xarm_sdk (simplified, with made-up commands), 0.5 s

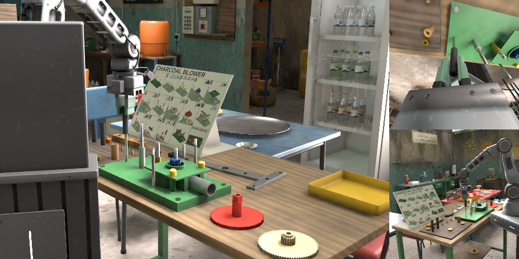R 323 -226 185, -1 0 -100, -64 -77 1, 16. Base. Camera -1087 -109 474, 95 -22 -24, -22 -97 1
arm.set_servo_cartesian([323.4, -226.3, 185.1, 179.7, 0.4, -39.8])
arm.set_gripper_position(147)
base.move(0.0, 0.0, 0.0)

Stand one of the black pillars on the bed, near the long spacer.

arm.set_servo_cartesian([323.5, -226.6, 162.5, 179.7, 0.4, -39.8])
arm.set_gripper_position(104)
